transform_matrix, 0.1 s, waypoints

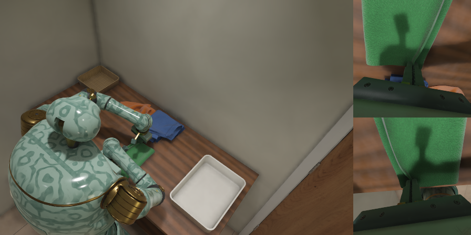R 244 90 32, -8 16 -98, 0 -99 -16, 3. L 483 86 34, 6 15 -99, 0 99 15, 4. Base. Camera -158 -512 1249, 57 34 -75, 61 -79 10
right matrix: 0.997 -0.004 -0.081 0.244 0.009 -0.988 0.157 0.090 -0.081 -0.157 -0.984 0.032; gripper: 0.003
left matrix: -0.998 0.002 0.056 0.483 0.010 0.988 0.152 0.086 -0.055 0.152 -0.987 0.034; gripper: 0.004
base: 0.000 0.000 0.000

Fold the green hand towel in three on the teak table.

right matrix: 0.996 -0.004 -0.084 0.245 -0.002 -1.000 0.027 0.098 -0.084 -0.027 -0.996 0.038; gripper: 0.006
left matrix: -0.998 0.002 0.057 0.483 0.003 1.000 0.020 0.091 -0.057 0.020 -0.998 0.038; gripper: 0.005
